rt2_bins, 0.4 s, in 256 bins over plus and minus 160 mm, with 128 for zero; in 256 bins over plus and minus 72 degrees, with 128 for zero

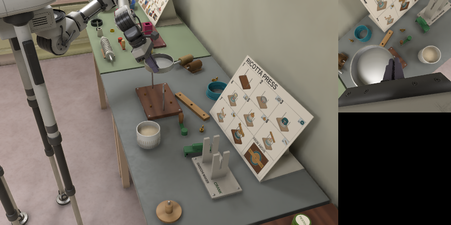R 537 -319 236, 36 -35 -86, -69 -73 0, 3. Base. Camera -62 -1362 989, 42 65 -63, 85 -53 0

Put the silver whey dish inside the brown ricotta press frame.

0 135 143 57 128 128 133 255 128 128 128
